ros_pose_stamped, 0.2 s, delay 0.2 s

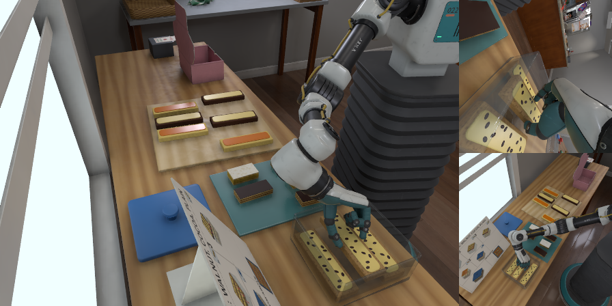R 533 -385 68, 52 19 -83, -30 95 3, 29, tips 15 16 124, 15 76 125, 6 43 68, -10 41 61, -22 40 55. Base. Camera 980 -666 647, -80 3 -60, 5 100 -1
pose: {position: {x: 0.5334, y: -0.3854, z: 0.0683}, orientation: {x: -0.141, y: 0.946, z: 0.056, w: 0.285}}
gripper: {position: 0.0288}
thumb: {thumb_x: 0.0153, thumb_y: 0.0162, thumb_z: 0.1239}
index: {index_x: 0.0154, index_y: 0.0764, index_z: 0.1249}
middle: {middle_x: 0.0065, middle_y: 0.0435, middle_z: 0.0679}
ring: {ring_x: -0.0098, ring_y: 0.0410, ring_z: 0.0608}
little: {little_x: -0.0217, little_y: 0.0404, little_z: 0.0549}
base: {forward: 0.0000, left: 0.0000, turn_left: 0.000}

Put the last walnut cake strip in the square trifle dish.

pose: {position: {x: 0.5326, y: -0.3856, z: 0.0465}, orientation: {x: -0.141, y: 0.946, z: 0.054, w: 0.286}}
gripper: {position: 0.0143}
thumb: {thumb_x: 0.0152, thumb_y: 0.0200, thumb_z: 0.1235}
index: {index_x: 0.0157, index_y: 0.0727, index_z: 0.1245}
middle: {middle_x: 0.0065, middle_y: 0.0435, middle_z: 0.0678}
ring: {ring_x: -0.0099, ring_y: 0.0403, ring_z: 0.0614}
little: {little_x: -0.0211, little_y: 0.0396, little_z: 0.0555}
base: {forward: 0.0000, left: 0.0000, turn_left: 0.001}
